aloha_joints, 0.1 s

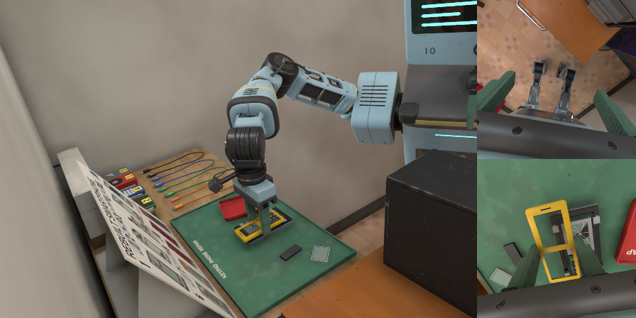R joints -7 135 30 82 126 -76 45, 570 -423 900, 0 1 -100, -50 -86 -1, 47. L joints 161 18 -76 100 -51 106 -88, 364 40 1092, 0 0 -100, 0 -100 0, 110. Torso joints 265. Base. Camera 1171 -60 1427, -75 -49 -45, -47 87 -15
[2.813, 0.322, -1.322, 1.739, -0.886, 1.855, -1.544, 1.00, -0.114, 2.350, 0.528, 1.429, 2.191, -1.325, 0.788, 0.43, 0.265, 0.000, 0.000, 0.000]

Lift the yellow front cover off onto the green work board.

[2.814, 0.322, -1.322, 1.737, -0.886, 1.856, -1.545, 1.00, -0.278, 2.420, 0.671, 1.244, 2.181, -1.370, 0.758, 0.31, 0.265, 0.000, 0.000, 0.000]
